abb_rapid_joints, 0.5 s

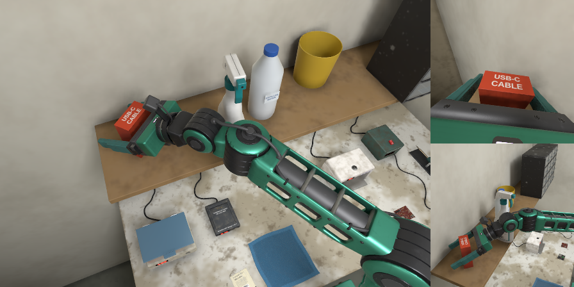R joints -13 9 21 78 -8 28 -3, 875 375 1358, 66 62 -42, 68 -73 0, 111. Camera 380 297 1917, 52 -18 -83, -37 -93 -2
MoveAbsJ [-12.5,8.5,21.3,78.4,-8.1,28.4,-3.2], vmax, fine, tool0;
g_MoveTo 111.1;

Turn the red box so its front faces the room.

MoveAbsJ [-12.4,8.5,21.3,78.4,-8.3,28.5,-3.2], vmax, fine, tool0;
g_MoveTo 79.1;
